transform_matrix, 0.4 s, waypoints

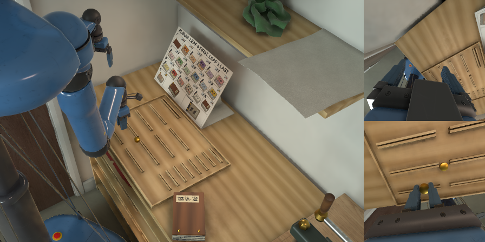R 433 -84 872, 0 -1 -100, -50 -87 1, 23. L 595 124 1026, 0 0 -100, 26 -96 0, 94. Base. Camera -533 -852 2136, 63 31 -72, 45 -89 1
right matrix: 0.867 -0.498 -0.002 0.433 -0.498 -0.867 -0.006 -0.084 0.002 0.006 -1.000 0.872; gripper: 0.023
left matrix: 0.965 0.263 0.003 0.595 0.263 -0.965 0.000 0.124 0.003 0.001 -1.000 1.026; gripper: 0.094
base: 0.000 0.000 0.000

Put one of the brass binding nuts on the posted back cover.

right matrix: 0.720 -0.692 -0.041 0.417 -0.693 -0.721 0.003 -0.149 -0.031 0.026 -0.999 0.893; gripper: 0.000
left matrix: 0.965 0.263 0.003 0.596 0.263 -0.965 -0.002 0.125 0.002 0.002 -1.000 1.026
base: 0.000 0.001 0.001
